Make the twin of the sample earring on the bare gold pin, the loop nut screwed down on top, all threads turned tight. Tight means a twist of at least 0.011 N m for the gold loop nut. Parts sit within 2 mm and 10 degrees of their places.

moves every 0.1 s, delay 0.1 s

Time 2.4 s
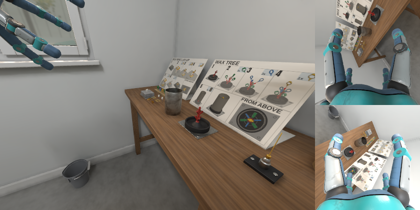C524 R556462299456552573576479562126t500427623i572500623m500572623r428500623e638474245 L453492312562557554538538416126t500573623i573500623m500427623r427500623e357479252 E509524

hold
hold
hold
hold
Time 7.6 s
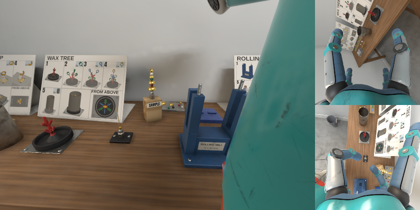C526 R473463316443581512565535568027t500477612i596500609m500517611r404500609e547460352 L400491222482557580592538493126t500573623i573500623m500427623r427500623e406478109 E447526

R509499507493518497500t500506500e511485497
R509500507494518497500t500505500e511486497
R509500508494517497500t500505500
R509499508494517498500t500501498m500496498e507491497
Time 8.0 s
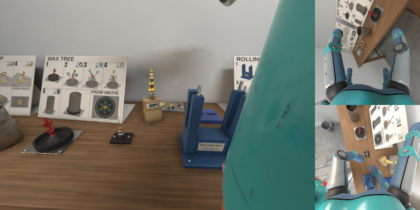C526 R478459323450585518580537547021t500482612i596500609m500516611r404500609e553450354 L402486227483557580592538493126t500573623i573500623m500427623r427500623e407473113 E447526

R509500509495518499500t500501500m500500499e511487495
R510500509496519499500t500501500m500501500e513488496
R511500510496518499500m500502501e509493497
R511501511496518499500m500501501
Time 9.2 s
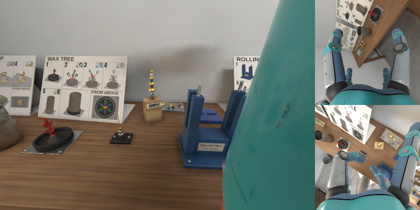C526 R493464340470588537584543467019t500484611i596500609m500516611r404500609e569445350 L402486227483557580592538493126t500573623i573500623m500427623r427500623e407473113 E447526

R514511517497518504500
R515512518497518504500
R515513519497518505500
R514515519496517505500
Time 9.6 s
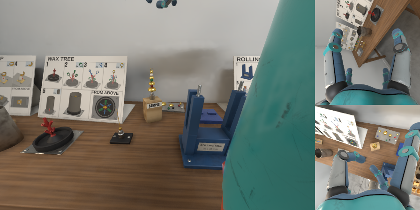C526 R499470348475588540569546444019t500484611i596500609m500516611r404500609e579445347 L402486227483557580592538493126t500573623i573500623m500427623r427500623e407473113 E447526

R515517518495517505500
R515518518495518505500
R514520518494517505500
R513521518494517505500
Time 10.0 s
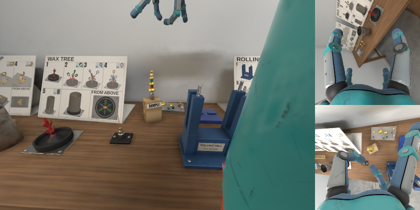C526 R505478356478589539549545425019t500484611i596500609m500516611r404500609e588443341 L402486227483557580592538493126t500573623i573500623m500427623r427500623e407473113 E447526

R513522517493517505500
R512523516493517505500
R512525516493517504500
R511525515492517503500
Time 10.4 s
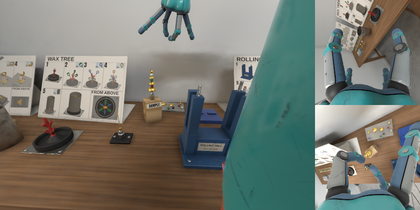C526 R510489363482592534525538411019t500484611i596500609m500516611r404500609e592441337 L402486227483557580592538493126t500573623i573500623m500427623r427500623e407473113 E447526

R510525514492517503500
R510526514492517503500
R510527514492517502500
R509527513492517502500
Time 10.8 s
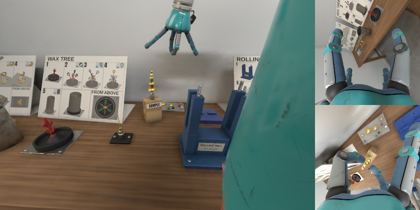C526 R515502370486596526497526403019t500484611i596500609m500516611r404500609e592442338 L402486227483557580592538493126t500573623i573500623m500427623r427500623e407473113 E447526

R507528512492516501500
R507529511491516500500
R507529511491517500500
R506529511492518500500
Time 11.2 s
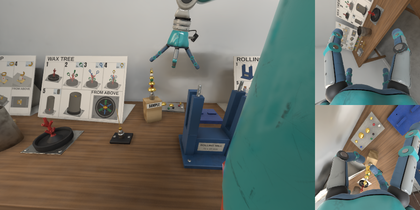C526 R517514374491598517476514404019t500484611i596500609m500516611r404500609e590447341 L402486227483557580592538493126t500573623i573500623m500427623r427500623e407473113 E447526

R506530510492517499500
R505531510492517498500
R504531509492516498500
R504530508493514498500
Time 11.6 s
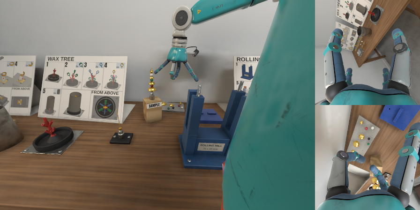C526 R519529378497600505450503413019t500484611i596500609m500516611r404500609e586455346 L402486227483557580592538493126t500573623i573500623m500427623r427500623e407473113 E447526

R503527507495512498500
R502524505496510498500
R501518503497507498500
R500511502
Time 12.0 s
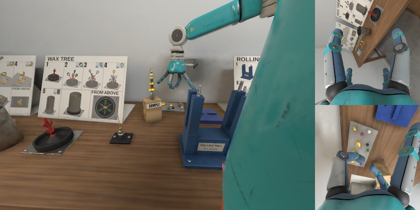C526 R520539380500600500440500420019t500484611i596500609m500516611r404500609e582461349 L402486227483557580592538493126t500573623i573500623m500427623r427500623e407473113 E447526

R500505501500501500500
hold
hold
hold
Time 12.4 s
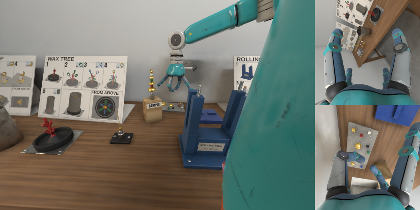C526 R520540380500600500439500421019t500484611i596500609m500516611r404500609e582462349 L402486227483557580592538493126t500573623i573500623m500427623r427500623e407473113 E447526

hold
hold
hold
R501498499
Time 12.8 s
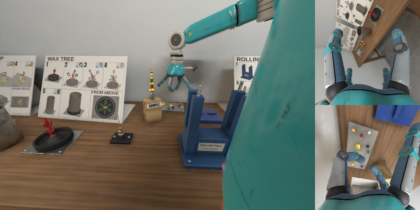C526 R520540380500600500439500420019t500484611i596500609m500516611r404500609e582462349 L402486227483557580592538493126t500573623i573500623m500427623r427500623e407473113 E447526

R501497499
hold
hold
hold
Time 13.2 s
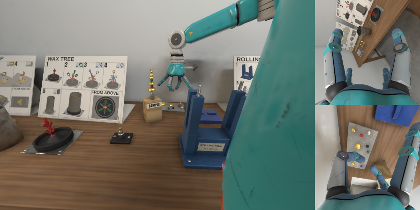C526 R520539380500600500439500420019t500484611i596500609m500516611r404500609e582462349 L402486227483557580592538493126t500573623i573500623m500427623r427500623e407473113 E447526

R498505503t500494500m500505500
R495511506
R491517509t500495500
R489521512500499500500
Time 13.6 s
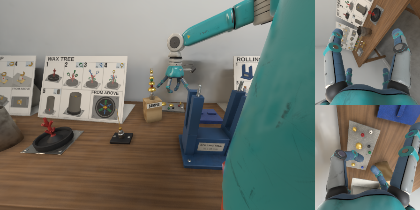C526 R518544383500600500439500420028t500479611i596500609m500520611r404500609e579466350 L402486227483557580592538493126t500573623i573500623m500427623r427500623e407473113 E447526

R489525513
R489526513
R492523510
R494518508501499500500
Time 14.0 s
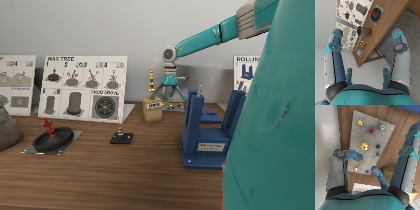C526 R513556388500600500440500420030t500478611i596500609m500521611r404500609e572475353 L402486227483557580592538493126t500573623i573500623m500427623r427500623e407473113 E447526

R497512505
R499506503
R500502501
hold
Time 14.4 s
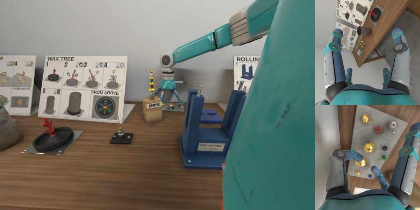C526 R512559389500600500441500419030t500478611i596500609m500521611r404500609e570478353 L402486227483557580592538493126t500573623i573500623m500427623r427500623e407473113 E447526

hold
hold
hold
R500501500
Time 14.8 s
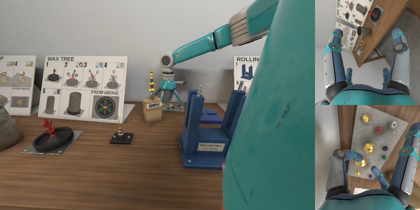C526 R512559389500600500441500419030t500478611i596500609m500521611r404500609e570478353 L402486227483557580592538493126t500573623i573500623m500427623r427500623e407473113 E447526

R500506500
R501510500
R501511500
R500510500
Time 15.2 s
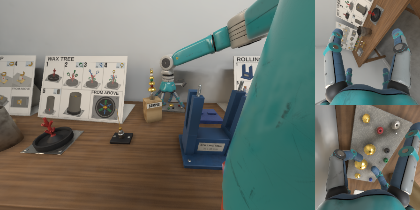C526 R512563390500600500441500419030t500478611i596500609m500521611r404500609e569480353 L402486227483557580592538493126t500573623i573500623m500427623r427500623e407473113 E447526

R500508499
R501506499
R501505499
R501504500
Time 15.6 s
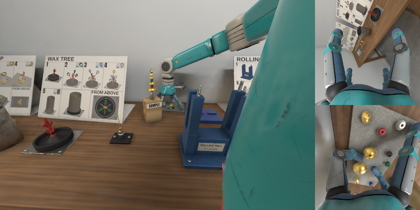C526 R512565389500600500441500419030t500478611i596500609m500521611r404500609e568482353 L402486226483557580592538493126t500573623i573500623m500427623r427500623e407473113 E447526

R501503500
R500502499t500500501
R500501499
Rm500501501
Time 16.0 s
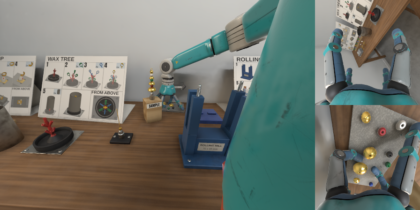C526 R512565390500600500441500419030t500478611i596500609m500521610r404500609e568482353 L402486227483557580592538493126t500573623i573500623m500427623r427500623e407473113 E447526

hold
R501500499m500501501
R501500498t500500501
R500500497m500501501
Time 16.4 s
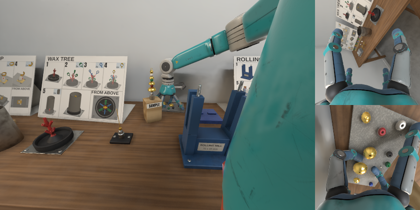C526 R512565390500600500441500419030t500478611i596500609m500522611r404500609e569482353 L402486227483557580592538493126t500573623i573500623m500427623r427500623e407473113 E447526

R500501496t500500501m500501502
R500501495
R501500494
R501501493t500500501
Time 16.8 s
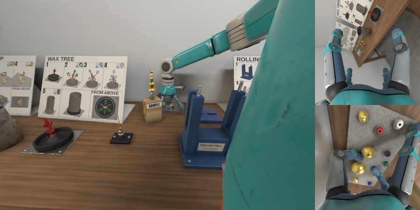C526 R512565388500600500441500419029t500478611i596500609m500521611r404500609e569481353 L402486227483557580592538493126t500573623i573500623m500427623r427500623e407473113 E447526

R501501493
R501500493
R501500493m500503502
R501501493
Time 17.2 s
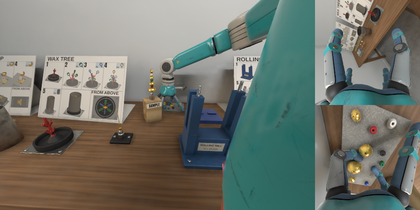C526 R512565386500600501441500419029t500479612i596500609m500521611r404500609e570481353 L402486227483557580592538493126t500573623i573500623m500427623r427500623e407473113 E447526

R500501494m500503501
R501501494
R501501495
R501501496m500503501
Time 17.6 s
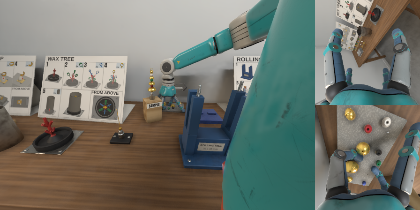C526 R512565384500600501441500419030t500479612i596500609m500522611r404500609e571480353 L402486227483557580592538493126t500573623i573500623m500427623r427500623e407473113 E447526

hold
hold
hold
R501495498t500499500
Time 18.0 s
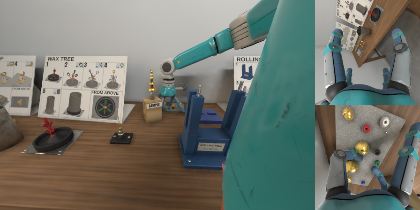C526 R512565384500600501441500419030t500479611i596500609m500522611r404500609e571480353 L402486227483557580592538493126t500573623i573500623m500427623r427500623e407473113 E447526

R501489498499501500500
R500487499499504500500m500499500
R500489499498507499500
R501491499497511498500t500501500m500498499
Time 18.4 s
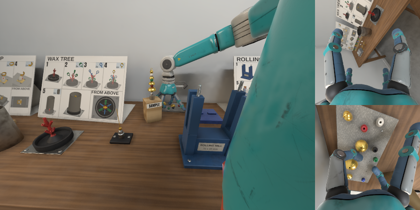C526 R512561383501600499437499423032t500478611i596500609m500523612r404500609e572478353 L402486227483557580592538493126t500573623i573500623m500427623r427500623e407473113 E447526

R502492499497515498500t500496500m500503499
R503493498496517498500t500491501m500509501
R503494498496518498500m500509501
R504495497496518498500
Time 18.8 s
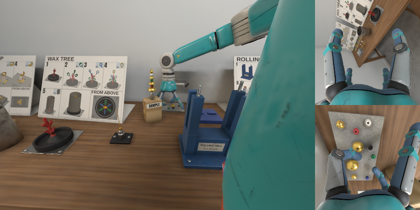C526 R513559382503600493420498440044t500471612i596500609m500528612r404500609e571478353 L402486227483557580592538493126t500573623i573500623m500427623r427500623e407473113 E447526

R504496496496518498500
R505496496496518498500t500499500
R505496496496517498500
R506496497496517498500
